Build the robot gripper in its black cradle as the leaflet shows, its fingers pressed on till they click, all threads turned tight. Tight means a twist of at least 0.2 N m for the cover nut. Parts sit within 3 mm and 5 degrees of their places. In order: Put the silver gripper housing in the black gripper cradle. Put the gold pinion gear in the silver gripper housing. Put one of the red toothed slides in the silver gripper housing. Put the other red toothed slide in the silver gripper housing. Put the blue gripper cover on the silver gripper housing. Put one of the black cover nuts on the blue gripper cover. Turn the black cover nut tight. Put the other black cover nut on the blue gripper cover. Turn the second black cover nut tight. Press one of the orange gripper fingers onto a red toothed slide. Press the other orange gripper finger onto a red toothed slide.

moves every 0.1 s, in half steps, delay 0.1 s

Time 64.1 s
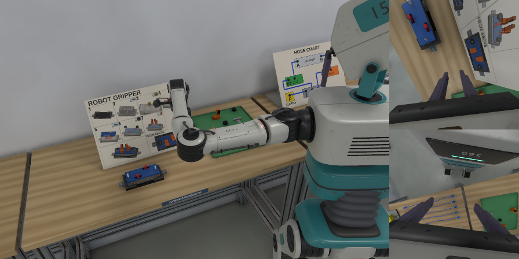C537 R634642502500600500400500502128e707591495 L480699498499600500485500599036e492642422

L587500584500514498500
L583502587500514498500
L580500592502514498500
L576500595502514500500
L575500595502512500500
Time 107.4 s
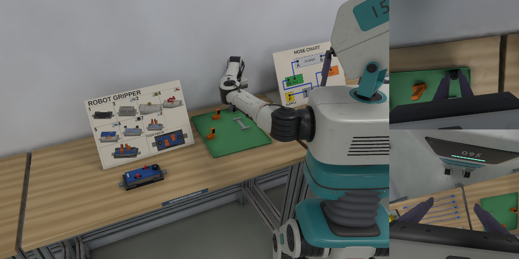C537 R634642502500600500400500502128e707590495 L542717586500600500593500538025e530649512

L491420475500490500500
L479414447500478500500
L467438417500464498500
L456472393498454498500
L446492385496446499500
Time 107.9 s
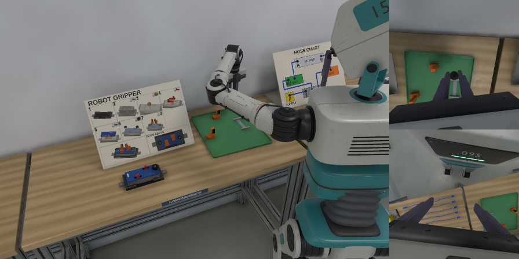C537 R634642502500600500400500502128e707590495 L536698572499600502582500557025e516642503

L440498386495442497500
L431502390498438498500
L425502393498436498500
L420502398498434498500
L415502403498432498500
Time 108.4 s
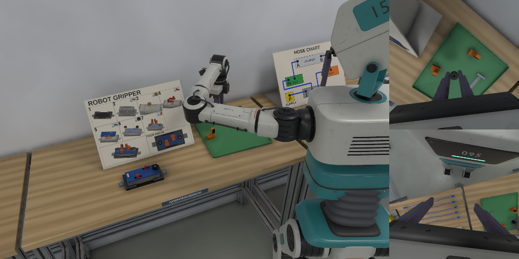C537 R634642502500600500400500502128e707590495 L518697542500600501538499593025e495643474

L412500408498430498500
L408500409498430498500
L404502411498430500500e491494406
L405500415498430500500e499498414
L404500418498430500500e502500422
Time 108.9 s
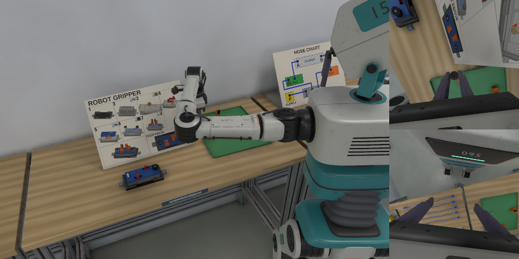C537 R634642502500600500400500502128e707590495 L492698517500600500471500596025e489641444

L402500418498430500500
L402500420500430500500
L400500420500428500500
L400500420498428502500
L402500418498430502500e507500472
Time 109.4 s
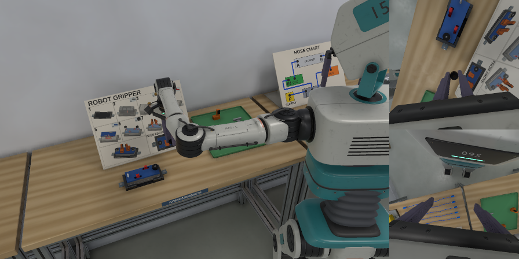C537 R634642502500600500400500502128e707590495 L464698494501600501416501555025e491640425

L402500418498430502500e506506478
L402500418498430502500
L400500420498430502500
L402500422498430502500
L415506432498438502500
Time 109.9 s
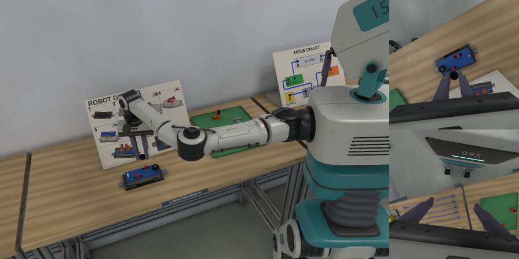C537 R634642502500600500400500502128e707590495 L437698471501600500401501489025e492640421

L430512445498452502500
L459518470498472502500
L486524493
L499522504
L501518504
